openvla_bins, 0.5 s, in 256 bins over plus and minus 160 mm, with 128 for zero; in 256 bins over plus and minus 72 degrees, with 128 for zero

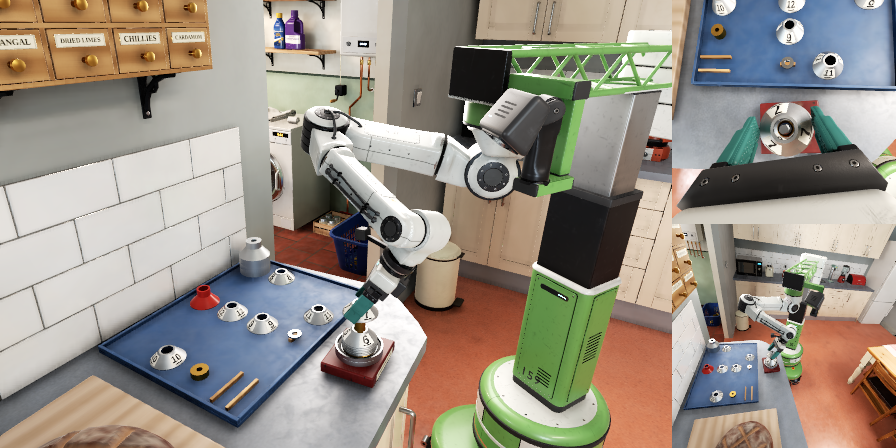R 47 168 980, -52 70 49, 32 -38 87, 73. Base. Camera 689, 1 -92 -40

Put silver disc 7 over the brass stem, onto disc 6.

128 161 142 128 128 128 183 128 128 128
